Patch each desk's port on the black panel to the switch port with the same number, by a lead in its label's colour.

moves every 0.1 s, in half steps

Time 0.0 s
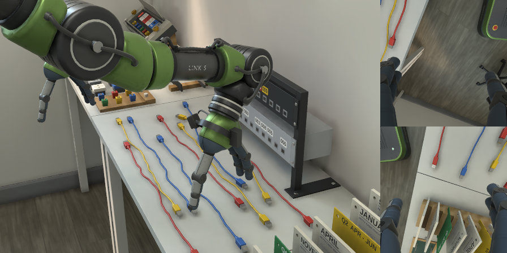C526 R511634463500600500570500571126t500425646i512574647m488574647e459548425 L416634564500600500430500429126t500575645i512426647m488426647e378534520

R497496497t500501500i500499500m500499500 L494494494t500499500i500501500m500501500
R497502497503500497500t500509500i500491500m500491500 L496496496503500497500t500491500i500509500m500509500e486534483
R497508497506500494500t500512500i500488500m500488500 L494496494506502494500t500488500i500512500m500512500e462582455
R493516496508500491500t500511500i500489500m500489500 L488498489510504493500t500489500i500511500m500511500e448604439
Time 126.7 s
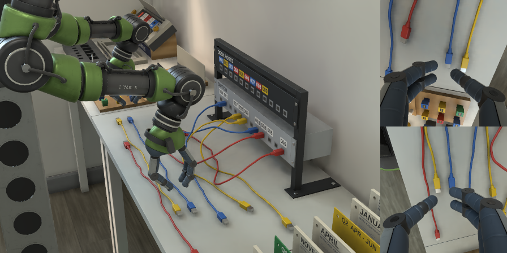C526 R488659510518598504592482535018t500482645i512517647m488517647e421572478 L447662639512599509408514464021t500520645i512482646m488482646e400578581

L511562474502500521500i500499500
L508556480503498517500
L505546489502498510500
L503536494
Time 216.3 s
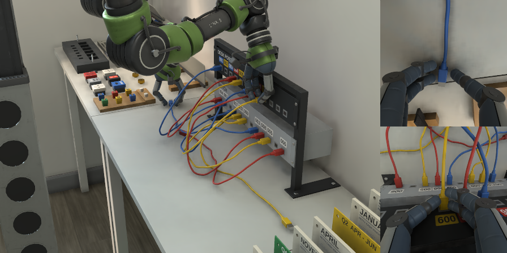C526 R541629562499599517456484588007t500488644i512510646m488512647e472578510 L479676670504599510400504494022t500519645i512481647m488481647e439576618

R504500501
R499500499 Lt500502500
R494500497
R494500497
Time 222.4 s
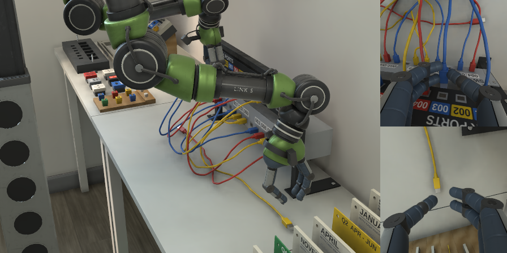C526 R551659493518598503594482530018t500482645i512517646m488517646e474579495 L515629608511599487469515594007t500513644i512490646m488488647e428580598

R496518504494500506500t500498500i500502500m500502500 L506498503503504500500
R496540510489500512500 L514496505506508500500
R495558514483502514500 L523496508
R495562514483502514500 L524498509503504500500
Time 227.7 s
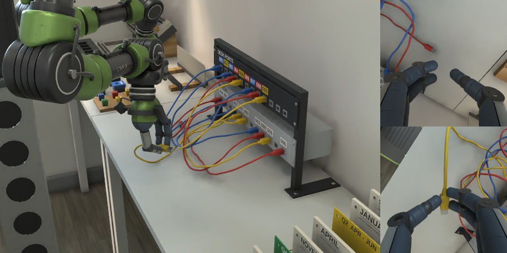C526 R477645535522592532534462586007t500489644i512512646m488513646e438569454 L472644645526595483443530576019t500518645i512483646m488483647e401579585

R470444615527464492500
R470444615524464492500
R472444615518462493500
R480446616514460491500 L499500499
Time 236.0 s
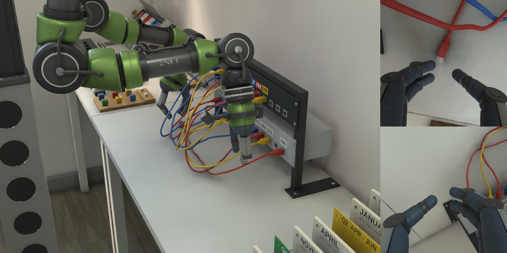C526 R526641507507595530490470595019t500482646i512517646m488517647e435578492 L485671633501600506414504450026t500522645i512479646m488479647e429580604

R500522483 L521508464
L519508469499498501500
L512514473499500501500
L510518481499500501500
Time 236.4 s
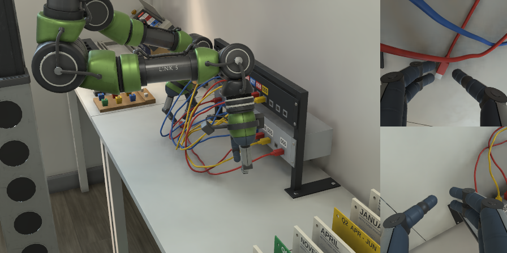C526 R526644504507595530490471595019t500482646i512517646m488517647e435578492 L489673627500600505415502447026t500522645i512479646m488479647e432579605

L504522490499500501500
hold
hold
hold
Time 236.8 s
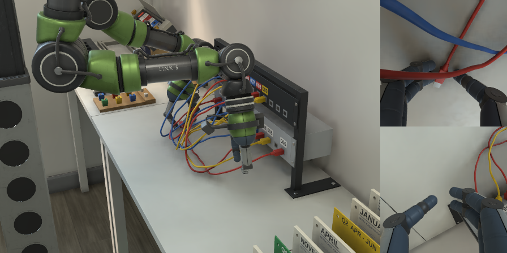C526 R526644505507595530490471595019t500482646i512517646m488517647e435578492 L489676626499600504415501447026t500522645i512479646m488479647e434579605

L497500500
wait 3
L499500501
R499498501 L499502501
hold
hold
Lt500501501
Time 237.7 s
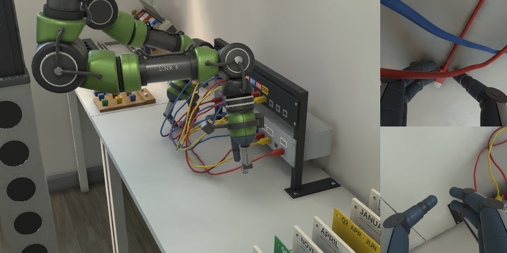C526 R526644505507595530490471595019t500482646i512517646m488517647e435578492 L489676626499600504415501447026t500522646i512479646m488479647e435579605

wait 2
L497502503t500495500i500504500m500505500
hold
Lt500495500i500505500m500505500
L499502499t500495500i500505500m500506500
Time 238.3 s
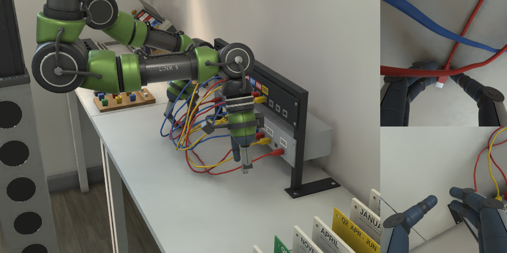C526 R526644505507595530490471595019t500482646i512517646m488517647e435578492 L489676626499600504415501447018t500518645i512483646m488483647e435579606

Lt500495500i500505500m500506500
Lt500495500i500505500m500506500
Lt500501500i500505500m500501499
Lt500501500i500505500m500500499
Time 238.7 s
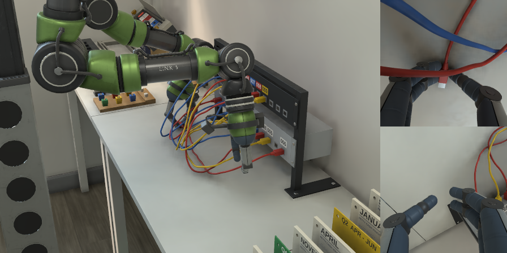C526 R526644505507595530490471595019t500482646i512517646m488517647e435578492 L489676626499600504415501447012t500516646i512488647m488486647e435579605

Li500505500
L499504499500500500500t500492497i500504498m500508498
L499502499t500484494i500508496m500513496
L497502500500502500500t500478491i500512494m500517494
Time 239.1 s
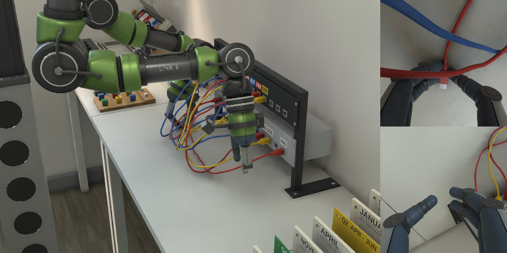C526 R526644505507595530490471595019t500482646i512517646m488517647e435578492 L489676626499600504415501447008t500514645i512490646m488488647e435579606

L493496504501506499500t500481491
L487492507500512497500i500513494
L485490510500516497500m500516493
L485488510500518497500t500483492
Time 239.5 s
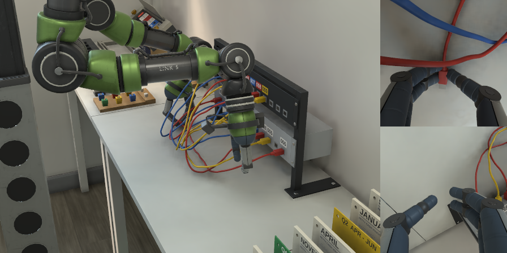C526 R526644505507595530490471595019t500482646i512517646m488517647e435578492 L487675628500600504411502454007t500512644i512490646m488487647e432579605

L485488510500518497500
L485486510501518496500
L485488510501518496500
L485488510500518497500
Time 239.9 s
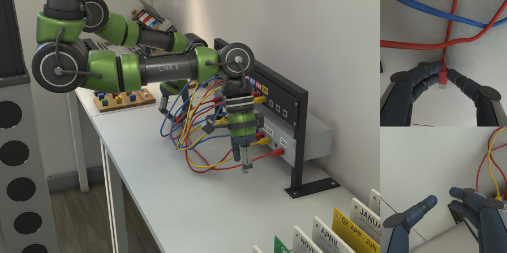C526 R526644505507595530490471595019t500482646i512517646m488517647e435578492 L485673630503600504407504464007t500512644i512490646m488487647e428580603

L485488510500518497500
L485488510500518497500
L485488507500520497500
L485490505500520497500
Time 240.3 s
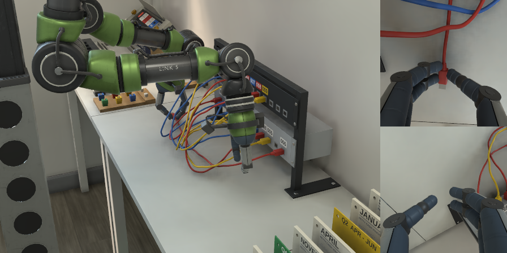C526 R526644505507595530490471595019t500482646i512517646m488517647e435578492 L483671631505600503403506476007t500512644i512490646m488487647e425580602

L484494499501522499500
L486496492501524499500
L486498486503524500500
L486498483501526501500
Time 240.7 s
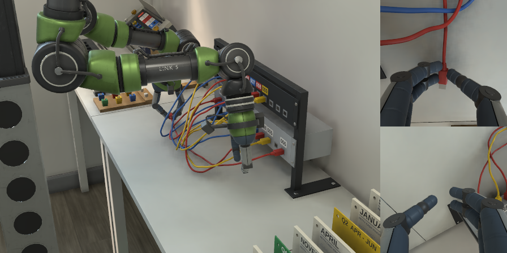C526 R526644505507595530490471595019t500482646i512517646m488517647e435578492 L480671630506600503401507490007t500512644i512490646m488487647e421581600

L486498483501526501500
L486500483501526501500
L486500483503526500500
L486498483503526500500
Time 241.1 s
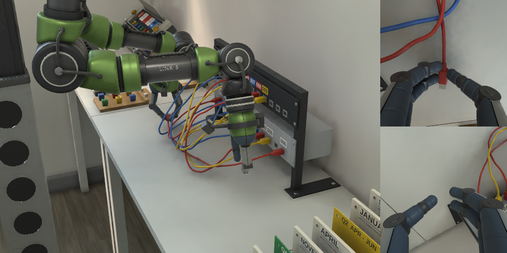C526 R526644505507595530490471595019t500482646i512517646m488517647e435578492 L478671627506600503400506507007t500512644i512490646m488487647e417581599

L484498482503526500500
L484498479503526500500
L480494472503528500500
L472488465503530500500
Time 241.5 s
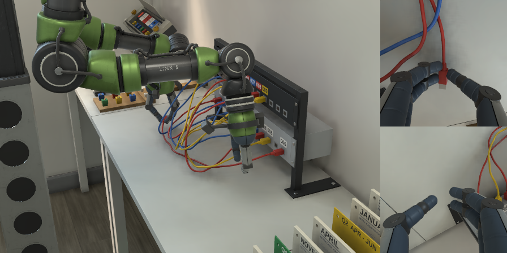C526 R526644505507595530490471595019t500482646i512517646m488517647e435578492 L475670623506600504403505524007t500512644i512490646m488487647e412581597

L468482458504530499500
L464480451504532499500
L464480448503532497500
L462478447503534497500
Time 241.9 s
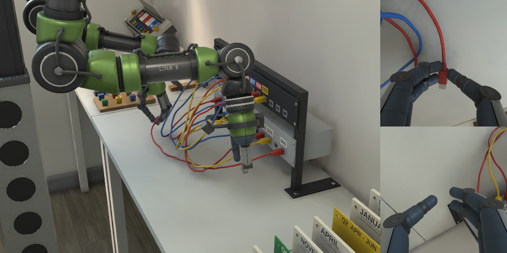C526 R526644505507595530490471595019t500482646i512517646m488517647e435578492 L469666614508600505410505543007t500512644i512490646m488487647e402580596

L468472444503534494500
L472468440505534491500
L480462434504532487500
L486458431504532484500
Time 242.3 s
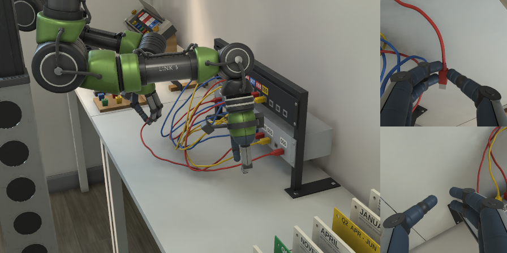C526 R526644505507595530490471595019t500482646i512517646m488517647e435578492 L465660603515599506421509561007t500512644i512490646m488487647e391577601

L490454432501530482500
L492454434500530480500
L492456434497530480500
L495456434495532479500
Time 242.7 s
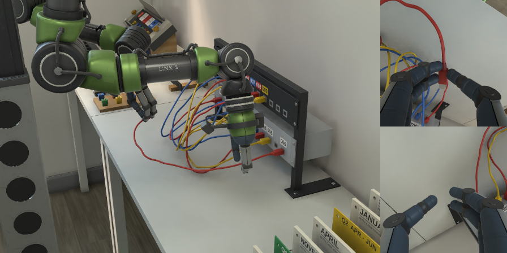C526 R526644505507595530490471595019t500482646i512517646m488517647e435578492 L464652591528596502436517575007t500512644i512490646m488487647e385574612

L502452435494532480500
L507450440493530482500
L505464460494522489500
L502482480
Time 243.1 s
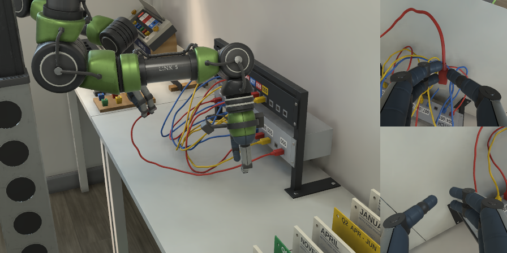C526 R526644505507595530490471595019t500482646i512517646m488517647e435578492 L465645581537593494451525583007t500512644i512490646m488487647e386573621

hold
hold
hold
hold
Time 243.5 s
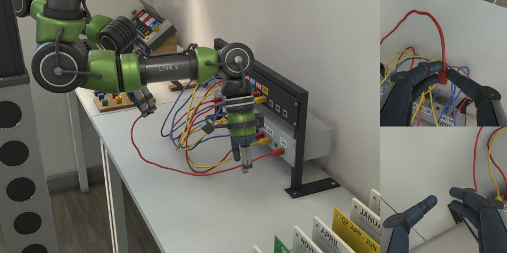C526 R526644505507595530490471595019t500482646i512517646m488517647e435578492 L465644581537593493451526584007t500512644i512490646m488487647e386573621

hold
L515472481496512496500
L533446463494524492500
L553424454494532492500
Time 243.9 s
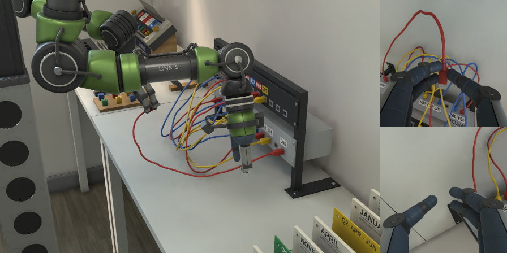C526 R526644505507595530490471595019t500482646i512517646m488517647e435578492 L469638577539591488460529587007t500512644i512490646m488487647e386573621

L566422458497530497500
L580430472501526501500
L592444486503522503500
L599466504506518503500
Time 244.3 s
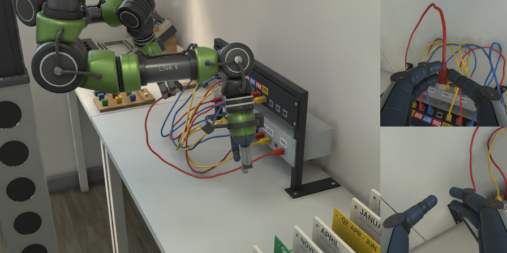C526 R526644505507595530490471595019t500482646i512517646m488517647e435578492 L482628572536591482473529592007t500512644i512490646m488487647e394577612

L602482515507514504500
L602494524507510507500
L602500526507506510500
L600502529506502514500
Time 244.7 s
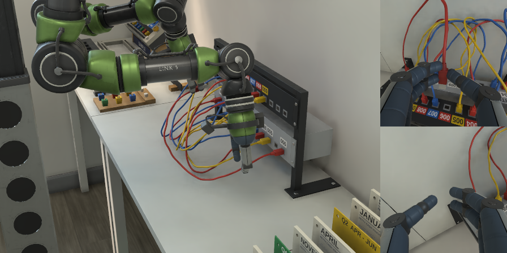C526 R526644505507595530490471595019t500482646i512517646m488517647e435578492 L503626576530594483479524595007t500512644i512490646m488487647e408580601

L595504528505500515500
L587508528503496520500
L580510527503492523500
L568512524503490523500
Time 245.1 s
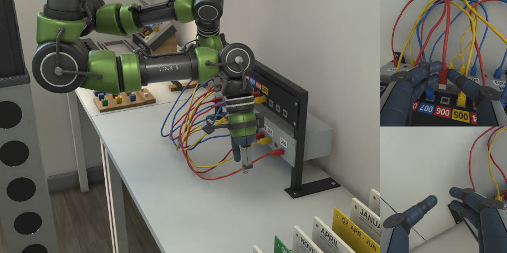C526 R526644505507595530490471595019t500482646i512517646m488517647e435578492 L518628582517597486473519595007t500512644i512490646m488487647e428580595

L557512522503492520500
L533508515
hold
hold
